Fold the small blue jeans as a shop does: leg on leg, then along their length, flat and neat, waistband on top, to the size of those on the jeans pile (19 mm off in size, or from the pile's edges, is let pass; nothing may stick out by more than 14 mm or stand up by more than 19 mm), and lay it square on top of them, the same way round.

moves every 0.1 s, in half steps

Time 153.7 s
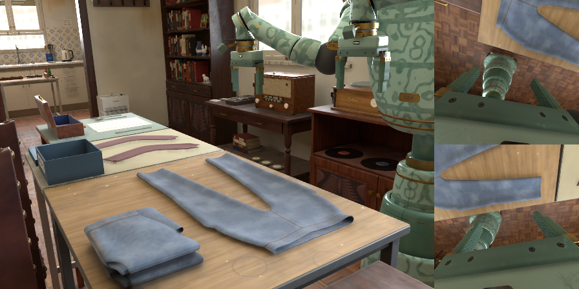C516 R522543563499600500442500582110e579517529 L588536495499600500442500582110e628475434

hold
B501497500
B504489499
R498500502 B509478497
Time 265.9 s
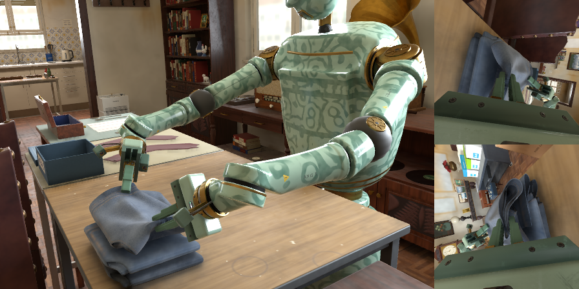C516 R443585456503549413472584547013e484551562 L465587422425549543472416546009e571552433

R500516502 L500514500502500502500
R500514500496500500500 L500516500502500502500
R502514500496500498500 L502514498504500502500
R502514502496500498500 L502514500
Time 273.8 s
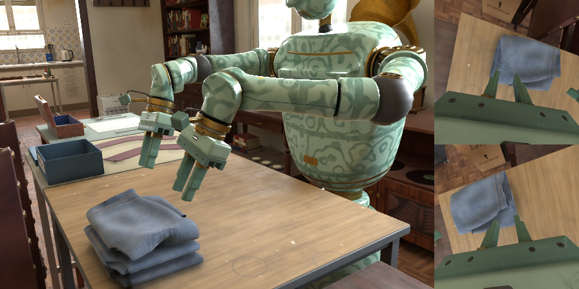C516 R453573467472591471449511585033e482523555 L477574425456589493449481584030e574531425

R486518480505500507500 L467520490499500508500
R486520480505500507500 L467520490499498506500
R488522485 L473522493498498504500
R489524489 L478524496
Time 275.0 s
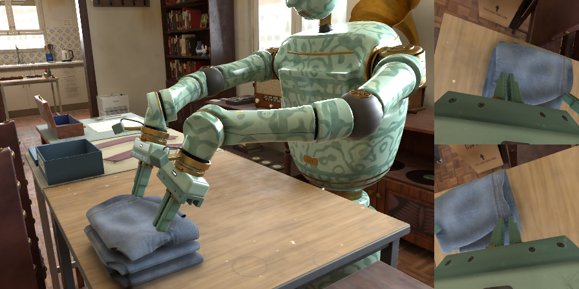C516 R448589461468591474448507585011e492532543 L466589422452587492449480584005e565539433

R502514500 L502514500
R502508500 L502510500
R502506502 L500508502
R502506500 L500508502
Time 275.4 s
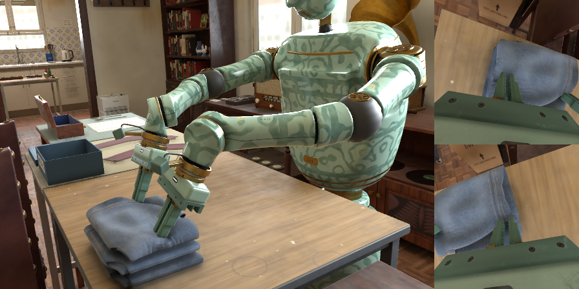C516 R448591461468591473448507585011e492534543 L466592422452587492449480584005e565541433

R500506500 L502506500
R502506500 L502506500
hold
hold
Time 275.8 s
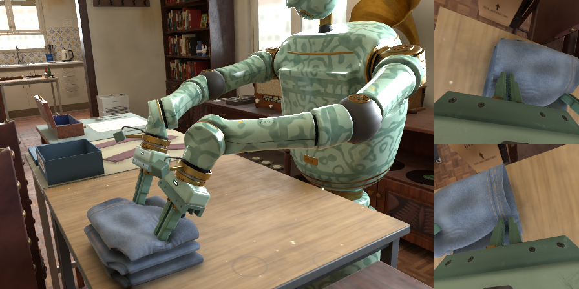C516 R448593461468591473448507585011e492534543 L466594422452587492449480584005e565541433

hold
R500504500 L500504500
R500508500 L500508500
hold
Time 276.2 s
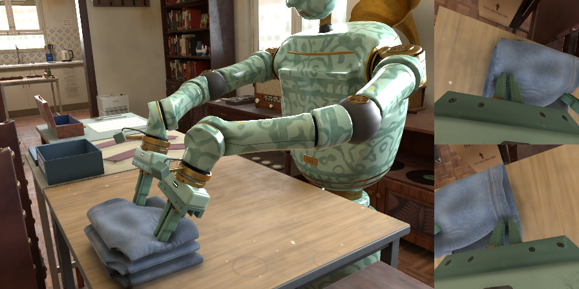C516 R448593461468591473448507585011e493535542 L466594422452587492449480584005e565542434

hold
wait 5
R500498502 L502500500
R498486500498500500500 L502486500
R498472500494502501500e482480514 L502472500
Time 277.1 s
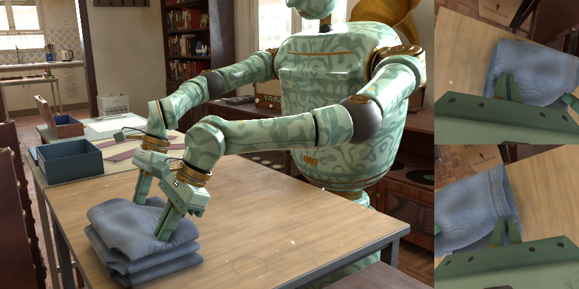C516 R448592461468591473448507585011e492534543 L466593422452587492449480584005e565541433

R498462500494502501500 L504464500
R498462500494500501500 L504462502
R498462498494500501500 L504462500e503476490
R496466500492500501500 L504462502502500500516
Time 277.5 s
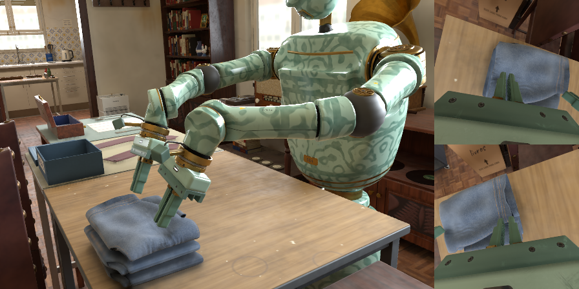C516 R447584461467589469449511585011e488530547 L467586422452587492449480584005e566537432

R492476495490500503500 L513468506500500498500
R485484492487502505500 L525472507500502496527
R481492490485502504500 L531478508
R479494490483502504500 L529478509502500496516
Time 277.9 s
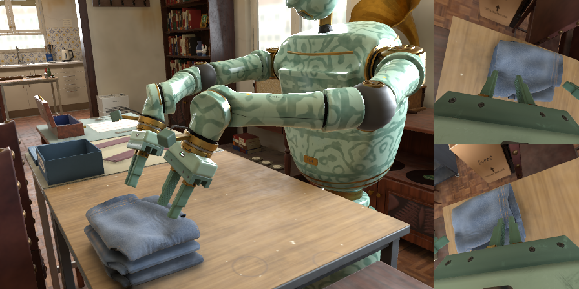C516 R444581459464585461449517584011e486529550 L471579423453588493450480584037e570534428

R481492492483502506500 L527478511500500496500
R483494492485502506500 L527476511500502496515
R487510494492502503500 L529476509501502494500
R492528497 L529476509503500494516
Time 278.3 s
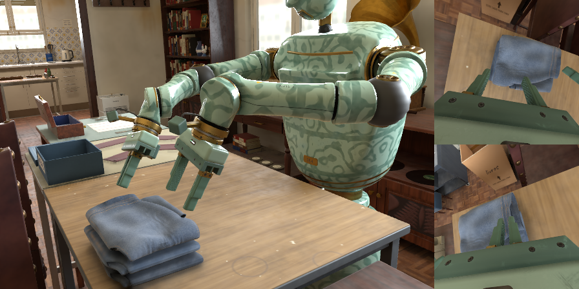C516 R440581457461580454450524583011e485531551 L477574425456590493449482584068e574531425

R496536498 L529478509502500496500
R498534500 L529478509500502496516
R500526500 L529476507500500496500
R500516500 L525478509500500496500
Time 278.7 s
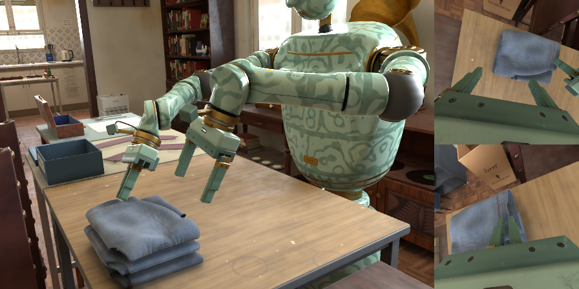C516 R439588457461580453450524583011e487535550 L483570427458591494449482584100e579528423

R502514500 L517486506
R502512502
R500508502
hold
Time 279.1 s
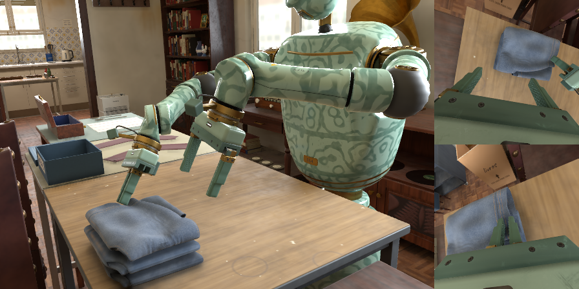C516 R439591457461579453450524583010e487537549 L485568427459591494449483584100e580527422

hold
hold
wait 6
R502484500
R504468502e491476507
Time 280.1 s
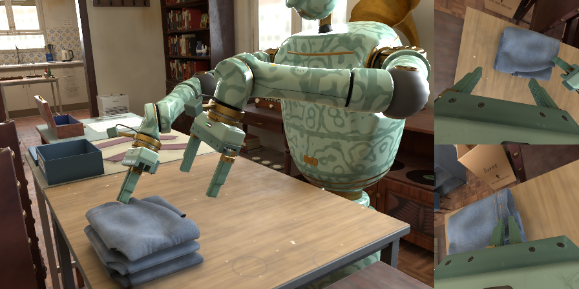C516 R440589457461579453450524583011e487536550 L485568427459591494449483584100e580527422

R504460504
R504460502
R504462502
R504462504500500500515
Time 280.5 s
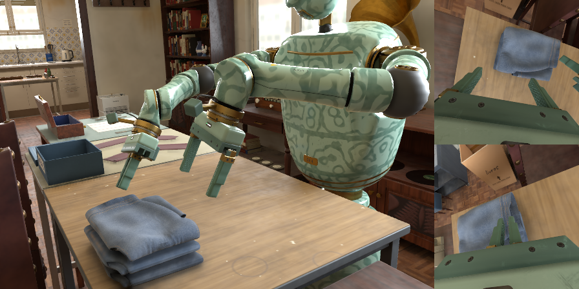C516 R440580457461579453450524583011e485531552 L485568427459591494449483584100e580527422

R513470511502498498500
R522478519507498495522
R528482523509498493500
R528482523507498493515
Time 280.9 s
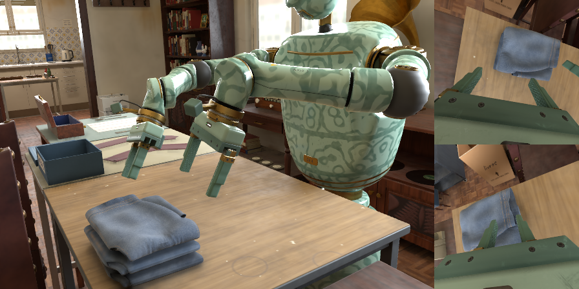C516 R445576461465583457449522583054e482527555 L485568427459591494449483584100e580527422

R527482525507498493500
R527482525509498493515
R527482525509498493500
R528482523507498493515
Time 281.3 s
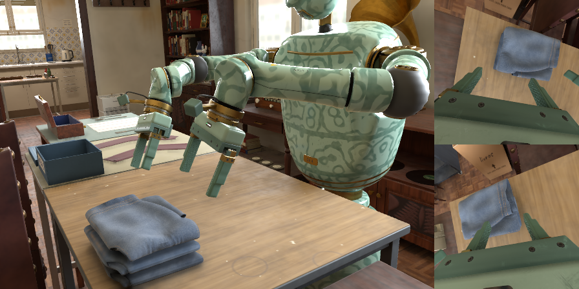C516 R451572467469587461449520584084e480524560 L485568427459591494449483584100e580527422

R528482523507498493500e492478513
R528482523509498493515
R527482525509498493500
R526482523507498493500
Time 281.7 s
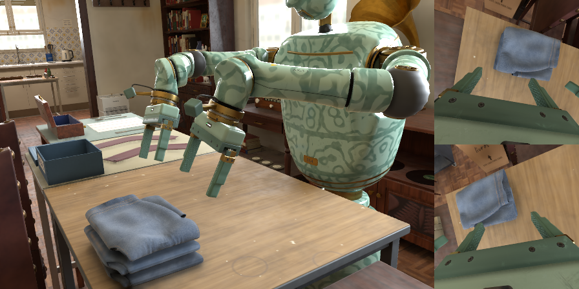C516 R456569472474590466449518584101e478519563 L485568427459591494449483584100e580527422

R517488514505498494500
hold
hold
hold
hold
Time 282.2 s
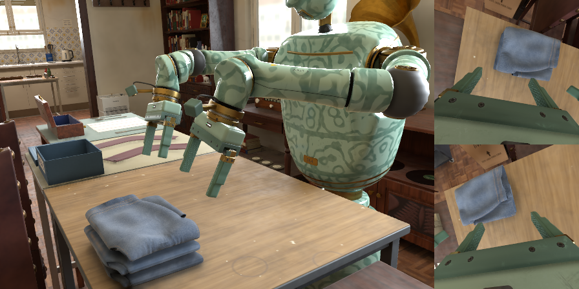C516 R458568473476591467449517584101e478518564 L485568427459591494449483584100e580527422

R515494514 L517494508
R529490527500500500503 L536490516500500500503
R540484537 L550484524
R546482541500500500503 L557484527502500500503
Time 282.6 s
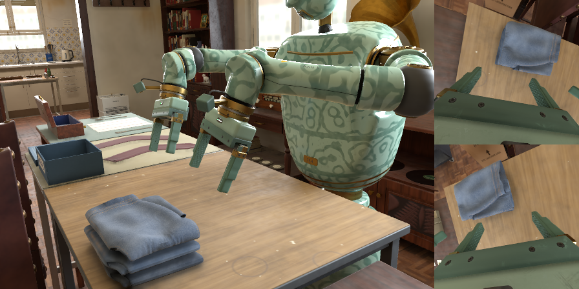C516 R463566478476591467449517584104e476516569 L492566430459591494449483584103e586526420

R549484546 L561484529502500498500
R551484546 L563484531
R551484546 L563484531
R549482544502500500504 L561484529500500498504
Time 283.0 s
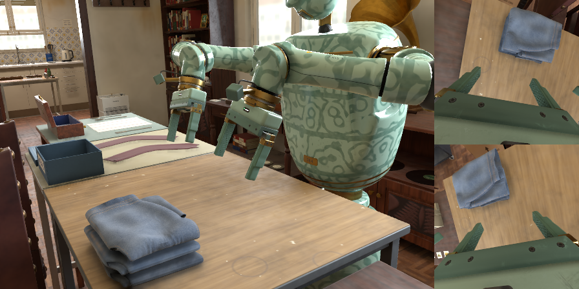C516 R474563488476591466449518584107e474511578 L505563436459591494449483584106e596524416

R542486537 L552486524
R535488532 L542488519
R520494518500500498500 L523494511
L508498505
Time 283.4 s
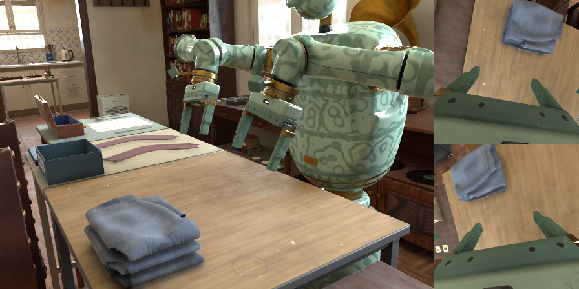C516 R481560495476591467449517584110e474508583 L514560440460591494449483584110e603522415

R500500500 L500500502
hold
hold
hold
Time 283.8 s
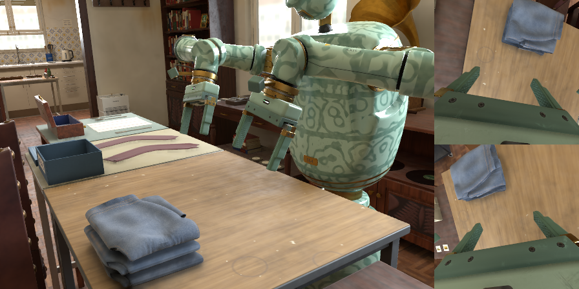C516 R481560495476591467449517584110e474508583 L514560440460591494449483584110e603522415

hold
hold
hold
hold
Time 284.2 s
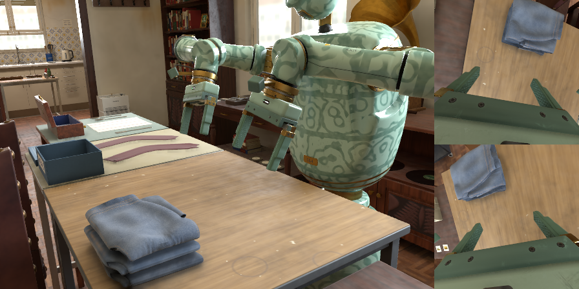C516 R481560494476591467449517584110e474508583 L514560440460591494449483584110e603522415

hold
hold
hold
hold
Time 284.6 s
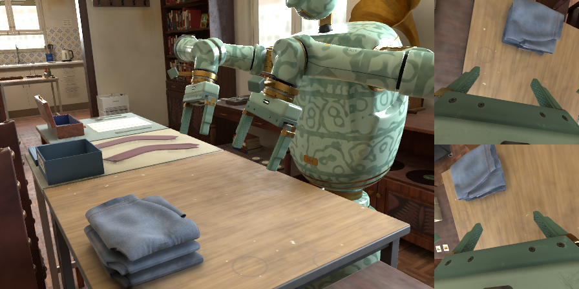C516 R481560494476591467449517584110e474508583 L514560440460591494449483584110e603522415

done
